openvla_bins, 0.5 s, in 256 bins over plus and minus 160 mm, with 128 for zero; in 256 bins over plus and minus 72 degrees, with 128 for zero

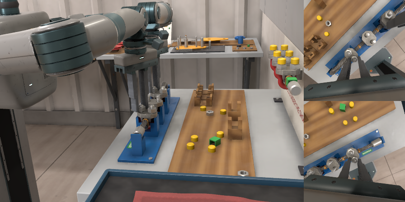R -36 15 1052, 6 94 33, -73 27 -63, 26. L 3 -47 1227, 6 94 33, -73 27 -63, 26. Camera 447, -6 -94 -33

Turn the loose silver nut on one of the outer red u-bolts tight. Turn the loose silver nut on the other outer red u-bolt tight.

128 127 128 128 133 129 0 128 128 129 128 132 129 0
